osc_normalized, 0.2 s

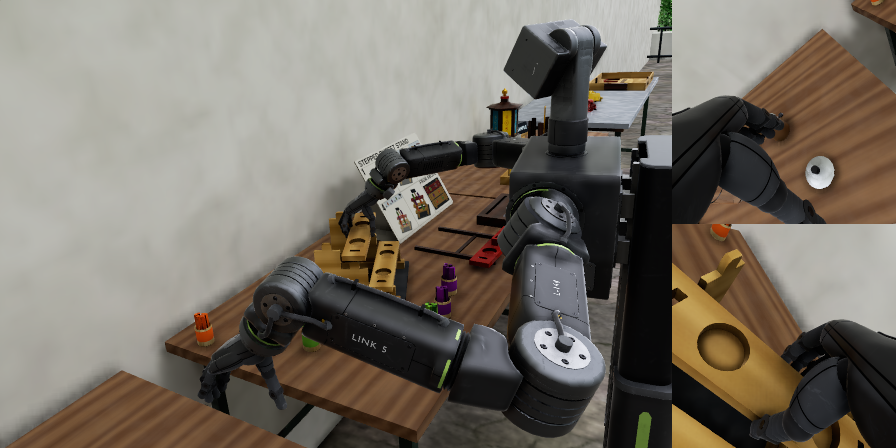R 561 -198 167, 0 -2 -100, 96 29 0, 52, tips 13 5 105, 18 70 105, 4 70 105, -10 70 102, -23 65 92. L 401 551 250, 0 0 -100, -100 0 0, 81, tips 13 10 103, 18 -89 104, 3 -90 105, -11 -90 102, -24 -88 86. Base. Camera -9 1044 728, 43 -83 -36, -90 -42 -9

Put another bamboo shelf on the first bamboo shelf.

[0.006, 0.001, -0.021, 0.000, 0.000, 0.000, 0.08, 0.000, 0.000, 0.000, 0.000, 0.000, 0.000, 0.000, 0.000, 0.000, 0.000, 0.000, 0.000, 0.000, 0.000, 0.000, 0.000, 0.000, 0.000, 0.000, 0.000, 0.000, -1.00, 0.000, 0.000, 0.000, 0.000, 0.000, 0.000, 0.000, 0.000, 0.000, 0.000, 0.000, 0.000, 0.000, 0.000, 0.000, 0.000, 0.000, 0.000]
